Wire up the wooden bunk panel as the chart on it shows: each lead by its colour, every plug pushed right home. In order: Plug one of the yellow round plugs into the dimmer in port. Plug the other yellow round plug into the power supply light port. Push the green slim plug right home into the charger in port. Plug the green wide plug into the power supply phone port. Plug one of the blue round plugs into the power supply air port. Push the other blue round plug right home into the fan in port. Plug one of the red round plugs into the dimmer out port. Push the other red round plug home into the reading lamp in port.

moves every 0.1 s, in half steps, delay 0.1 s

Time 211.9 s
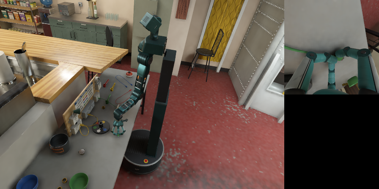C538 R473818507504591459511459410014t500506629i517510636m483510636e512742566

Rt500494507i496498500m504497500
Rt500493507i499500500m501500500
Rt500497503i493496495m507496495
Rt500502500i485491489m515492489
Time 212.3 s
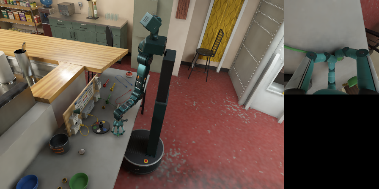C538 R473818507504591459511459409012t500507630i516509637m484509637e512742565

Rt500507495i479488481m521488481
Ri478488481
hold
Rt500501500
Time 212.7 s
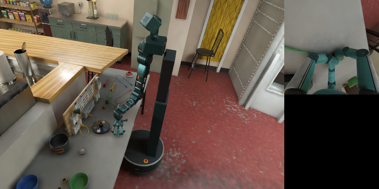C538 R473818508504591459511459409015t500512627i516509637m484509637e512742565

Ri478488482
hold
Rt500514484
hold
Rt500513484
Rt500506491
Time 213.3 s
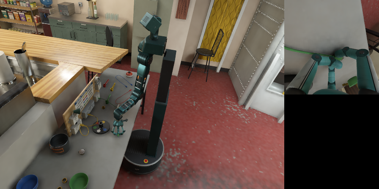C538 R473818508504591459511459410023t500523615i516509637m484509637e512742566

Rt500503496
hold
hold
hold
hold
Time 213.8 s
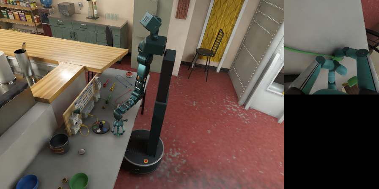C538 R473818508505591459511459410027t500529607i516509637m484509637e512742566

hold
R502504504
R502498504
R502482504
R501462503
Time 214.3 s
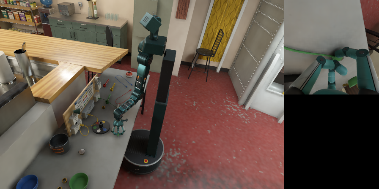C538 R473818508505591460510459409027t500529607i516509637m485509637e512743566

R501440506493504503500
R502424511487508508500
R501412520480514516500
R498406525473520518500
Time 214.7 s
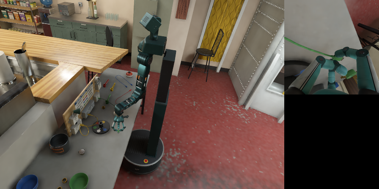C538 R473804510500589454509454411027t500529607i516509637m485509637e515743570

R497406534471526519500
R491412542473532518500
R478422548482538510500
R462434550489542502500
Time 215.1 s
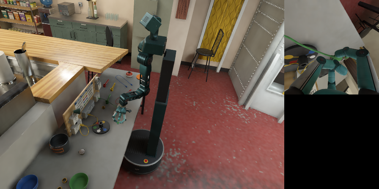C538 R471785517478578441499440420027t500529607i516509637m485509637e526743583

R445442550491546503500
R431448553487550508500
R428452562486552510500
R429458571486554510500
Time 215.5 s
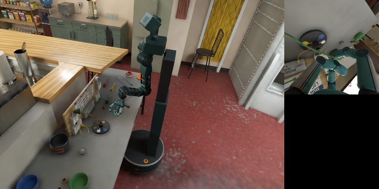C538 R459773528456572446476432430027t500529607i516509637m485509637e530743583

R436468582488556507500
R442480591489556505500
R452492598492556502500
R461500599493554500500
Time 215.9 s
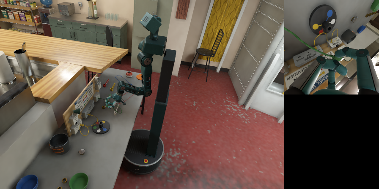C538 R445767546435565462455426450027t500529607i516509637m485509637e531743581

R471504598494552498500
R479506594496552499500
R482514582496548499500
R479524565494542501500
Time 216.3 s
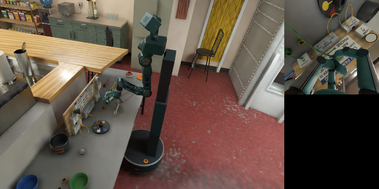C538 R439768567425565485440424474027t500529607i516509637m485509637e532743578

R466534547494534506500
R455544532494530508500
R440554522496528502500
R430560519494526494500
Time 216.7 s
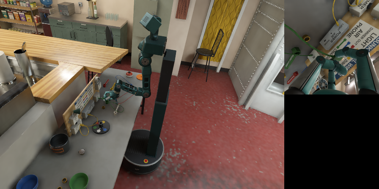C538 R431776577421562501438422492027t500529607i516509637m485509637e530743576

R430566519492524487500
R439570520491522485500
R452564519494518484500
R465556517494516484500
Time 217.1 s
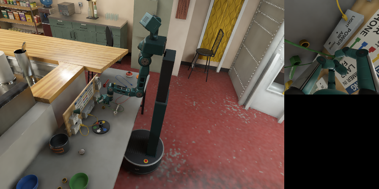C538 R417790581428569510432427507027t500529607i516509637m485509637e515743576

R477542516494512487500
R487528513497508491500
R494514506
hold
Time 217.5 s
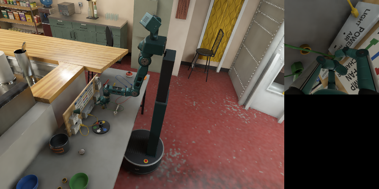C538 R413798584435575514427433515027t500529607i516509637m485509637e504742576

hold
hold
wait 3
R501506498497500493500
R503514499497500483500
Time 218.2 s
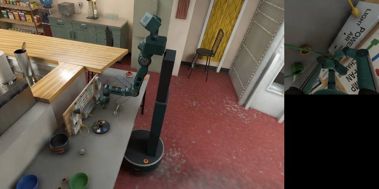C538 R413798584435575513427433515027t500529607i516509637m485509637e504742576

R502526501494500472500
R500534500493500464500
R498536499492500461500
R497532501494500465500
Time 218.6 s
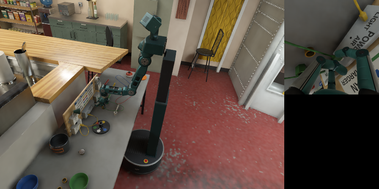C538 R414804584449585510416448517027t500529607i516509637m485509637e494740577

R491524503495500478500
R485514505496500488500
R483506503499500494500
R484502502
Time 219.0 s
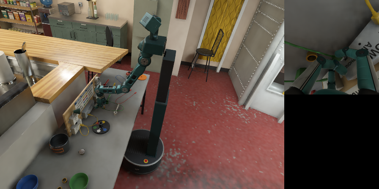C538 R413809584465593507409464519027t500529607i516509637m485509637e481734579

R487502501
R492500502
hold
hold
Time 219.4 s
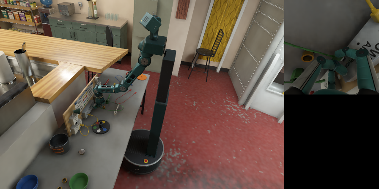C538 R410810584466594507408465519027t500529607i516509637m485509637e477732579

hold
hold
hold
hold
hold
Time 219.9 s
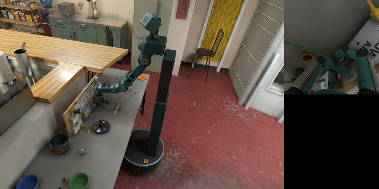C538 R410810584466594507408465519027t500529607i516509637m485509637e477732579

R497500501
hold
R494500501
R494500501
R494498501
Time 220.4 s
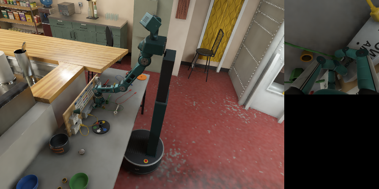C538 R409810585466594507408465519027t500529607i516509637m485509637e477732579

R494500501
R494500501
R494498501
R494498501
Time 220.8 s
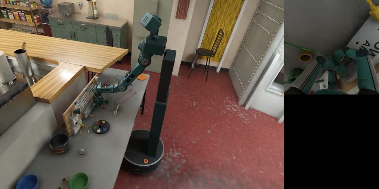C538 R409810585466594507408465519027t500529607i516509637m485509637e475731579

hold
hold
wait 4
R494498501
hold
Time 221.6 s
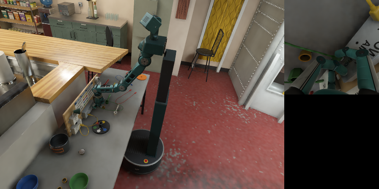C538 R409810585466594507408465519027t500529607i516509637m485509637e475731579

R492498502
hold
R492498502
R492498502
hold
R489498502
hold
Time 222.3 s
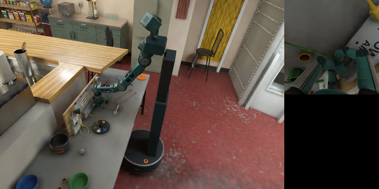C538 R408810585466594507408465519027t500529607i516509637m485509637e475730579

hold
R492496502
hold
hold
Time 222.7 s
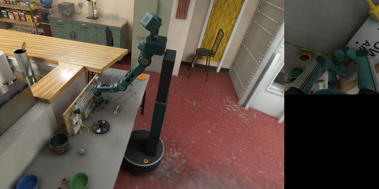C538 R408810585466594507408465519027t500529607i516509637m485509637e474730579

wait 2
R489496502
hold
R486496503
hold
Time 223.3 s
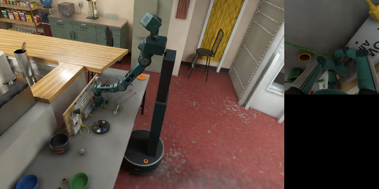C538 R408809585466594507408466519027t500529607i516509637m485509637e474730579

R486496503
R486498503
R485498505
hold
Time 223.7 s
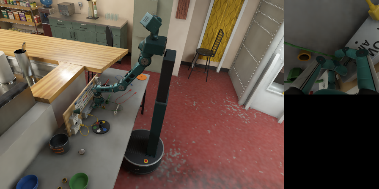C538 R408810585466594507408466519027t500529607i516509637m485509637e474730579

R483496503
hold
hold
hold
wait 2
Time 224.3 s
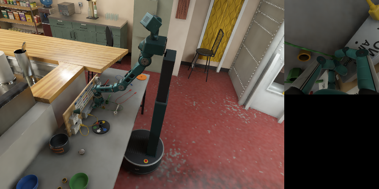C538 R408810585466594507408466519027t500529607i516509637m485509637e473730579

hold
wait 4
R482496505
R481494504
R480492506
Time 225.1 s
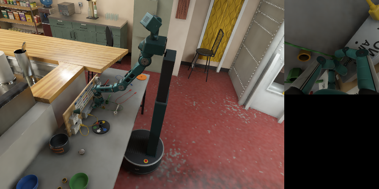C538 R408810585467594507408466518027t500529607i516509637m485509637e473730579

R481494504
R481496504
hold
R481496504
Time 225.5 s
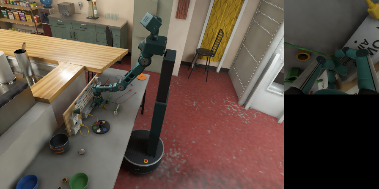C538 R407809585467594507408466519027t500529607i516509637m485509636e472729580

R480496506
hold
R478494505
hold
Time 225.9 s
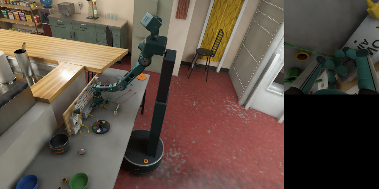C538 R406809585466594507408465518027t500529607i516509637m485509636e472729580

hold
hold
hold
hold
